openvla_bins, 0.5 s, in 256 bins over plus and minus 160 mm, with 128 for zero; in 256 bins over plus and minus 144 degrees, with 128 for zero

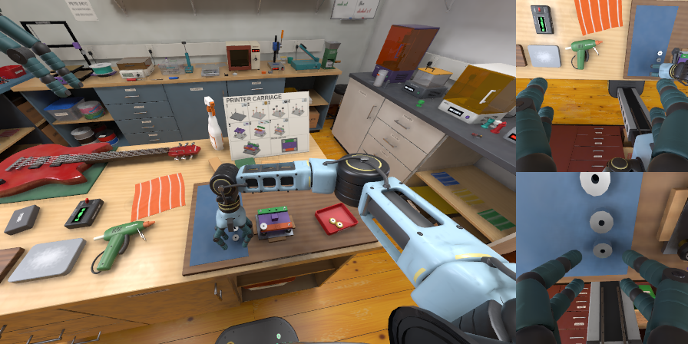R -73 213 540, 4 88 48, 99 -9 8, 42, tips 19 -29 131, 19 29 131, -19 29 131, -19 -29 131. L -372 -132 267, 0 71 71, 98 -12 12, 112, tips 19 66 131, 19 -66 131, -19 -66 131, -19 66 131. Base. Head -10 45. Camera 1448, 0 -70 -71

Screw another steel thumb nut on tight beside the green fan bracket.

128 132 133 128 127 128 7 128 133 128 128 123 128 128 123 128 128 133 128 128 128 128 128 128 128 255 128 128 128 128 128 128 128 128 128 128 128 128 128 128 128 128 128
